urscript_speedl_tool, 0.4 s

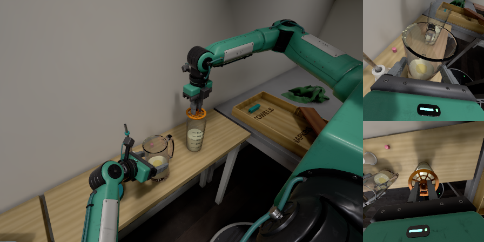R 68 428 593, 0 100 1, 75 -1 66, 21. L -89 541 428, 52 50 69, 81 -2 -59, 90. Base. Camera 641, 1 64 77, 100 -2 0

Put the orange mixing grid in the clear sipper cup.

speedl(in_tool([0.000, 0.000, 0.000, 0.00, 0.00, 0.00]), a=5) # right
rq_move(216) # right
speedl(in_tool([-0.007, -0.001, 0.007, 0.02, -0.03, 0.03]), a=5) # left
rq_move(1) # left
set_base([0.000, 0.000, 0.000])
